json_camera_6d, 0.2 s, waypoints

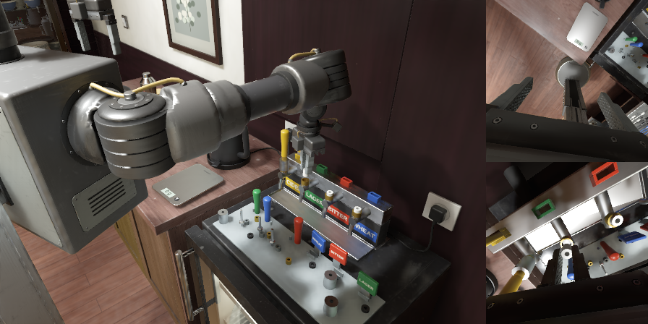R 195 18 1057, 4 85 53, 37 48 -80, 17. L -377 -303 910, 4 85 53, 86 23 -45, 110. Base. Camera 766, -4 -85 -53
{"right": {"position": [0.195, 0.018, 1.057], "rotation": [0.928, -0.229, 0.294, 0.370, 0.475, -0.798], "gripper": 0.017}, "left": {"position": [-0.377, -0.303, 0.910], "rotation": [0.501, -0.474, 0.724, 0.864, 0.233, -0.446], "gripper": 0.110}, "base": [0.000, 0.000, 0.000]}

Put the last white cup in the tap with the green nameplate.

{"right": {"position": [0.195, 0.022, 1.059], "rotation": [0.928, -0.230, 0.293, 0.370, 0.475, -0.798], "gripper": 0.014}, "left": {"position": [-0.377, -0.303, 0.910], "rotation": [0.501, -0.474, 0.724, 0.864, 0.233, -0.446], "gripper": 0.110}, "base": [0.000, 0.000, 0.000]}
